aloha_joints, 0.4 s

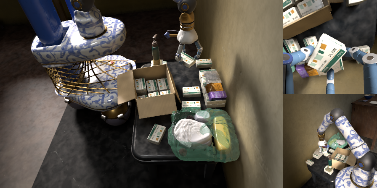R joints 17 45 -5 94 0 39 -65, 538 -192 155, 2 -7 -100, 71 70 -4, 62, tips 0 -45 147, 31 19 146, -31 19 146. Torso joints 184. Base. Camera 414 -1022 777, -11 70 -71, 99 2 -13
[0.291, 0.785, -0.086, 1.637, -0.001, 0.679, -1.130, 0.44, 0.000, -0.045, 0.147, 0.031, 0.019, 0.146, -0.031, 0.019, 0.146, 0.184, 0.000, 0.000, 0.000]

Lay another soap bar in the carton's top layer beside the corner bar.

[0.451, 0.677, -0.167, 1.870, 0.096, 0.545, -1.024, 0.33, 0.000, -0.030, 0.144, 0.029, 0.009, 0.144, -0.029, 0.008, 0.144, 0.185, 0.000, 0.000, 0.000]
